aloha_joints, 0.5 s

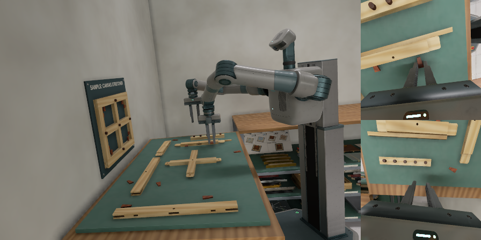R joints 85 72 -73 112 93 -101 -26, 509 -450 974, 0 0 -100, 92 -40 0, 33. L joints 109 -10 -116 92 -70 62 159, 489 -168 884, 0 0 -100, -91 41 0, 19. Torso joints 657. Base. Camera 927 1334 1314, -17 -97 -17, -97 19 -12
[1.898, -0.170, -2.016, 1.609, -1.227, 1.081, 2.767, 0.15, 1.478, 1.255, -1.277, 1.963, 1.618, -1.769, -0.453, 0.26, 0.657, 0.000, 0.000, 0.000]

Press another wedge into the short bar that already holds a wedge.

[1.883, -0.203, -2.025, 1.584, -1.237, 1.072, 2.788, 0.00, 1.478, 1.255, -1.277, 1.963, 1.618, -1.769, -0.453, 0.26, 0.657, 0.000, 0.000, 0.000]
